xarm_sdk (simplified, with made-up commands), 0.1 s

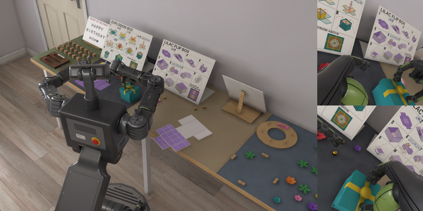R 537 79 104, 0 -1 -100, 94 -34 0, 48, tips 15 15 124, 23 78 126, 6 78 125, -10 41 62, -22 40 57. L 575 196 113, -25 -87 -42, -96 28 -1, 96, tips 15 12 123, 24 -106 124, 6 -106 126, -10 -41 66, -22 -39 59. Base. Camera -993 -746 1340, 72 29 -63, 37 -93 -1
right.set_servo_cartesian([536.6, 79.4, 104.1, 179.8, 0.3, 70.3])
right.set_gripper_position(421)
right.move_thumb(14.7, 15.4, 124.2)
right.move_index(23.2, 77.6, 125.7)
right.move_middle(6.5, 78.2, 125.0)
right.move_ring(-10.4, 41.0, 62.1)
right.move_little(-22.0, 39.6, 56.9)
left.set_servo_cartesian([574.8, 196.1, 112.7, -179.0, -64.9, -107.3])
left.set_gripper_position(850)
left.move_thumb(15.3, 12.3, 123.0)
left.move_index(24.2, -106.4, 124.0)
left.move_middle(6.4, -105.9, 125.6)
left.move_ring(-10.0, -40.5, 65.8)
left.move_little(-21.6, -39.5, 59.1)
base.move(0.0, 0.0, 0.0)

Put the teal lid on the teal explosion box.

right.set_servo_cartesian([536.6, 79.3, 104.0, 179.7, 0.3, 70.3])
right.set_gripper_position(422)
right.move_thumb(14.8, 15.3, 124.2)
right.move_index(23.2, 77.8, 125.7)
right.move_middle(6.4, 78.4, 125.0)
right.move_ring(-10.4, 40.9, 65.0)
right.move_little(-21.3, 39.2, 59.1)
left.set_servo_cartesian([574.8, 196.0, 112.7, -179.0, -64.9, -107.3])
left.move_thumb(15.4, 13.0, 123.2)
left.move_index(24.1, -107.0, 124.3)
left.move_middle(6.4, -106.1, 125.6)
left.move_ring(-10.0, -40.6, 65.1)
left.move_little(-21.4, -39.5, 59.2)
base.move(0.1, 0.0, 0.0)
